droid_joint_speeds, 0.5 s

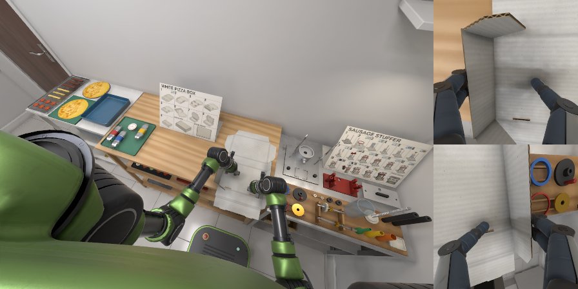R joints -17 -11 106 21 -80 102, 411 -123 871, 16 -27 -95, -1 -96 28, 57, tips 0 -38 146, 12 36 146, -12 36 147. L joints -13 -1 94 32 -79 93, 483 88 866, 20 10 -97, -6 -99 -12, 92, tips 0 53 145, 12 -57 147, -12 -56 147. Torso joints 744. Base. Camera 93 23 1738, 52 17 -83, 32 -95 0

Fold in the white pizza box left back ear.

[0.10, 0.02, 0.09, 0.41, -0.12, -0.07, 0.52, 0.000, 0.007, 0.000, 0.000, 0.000, 0.000, 0.000, 0.000, 0.000, -0.02, 0.12, -0.10, -0.05, -0.28, -0.43, 0.19, 0.000, 0.011, 0.000, 0.000, 0.000, 0.000, 0.000, 0.000, 0.000, -0.001, 0.000, 0.000, 0.000]
